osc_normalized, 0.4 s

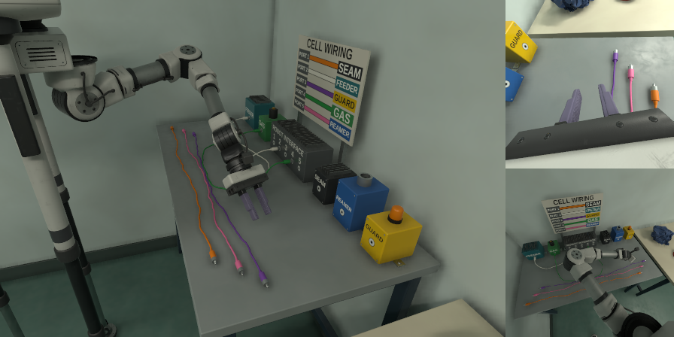R 575 -418 87, 7 -71 -70, -99 -10 1, 32. Base. Camera 190 -971 583, 48 74 -48, 85 -53 3

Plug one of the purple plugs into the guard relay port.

[-0.281, -0.337, -0.110, -0.009, -0.001, -0.379, 0.41, 0.000, 0.000, 0.000]
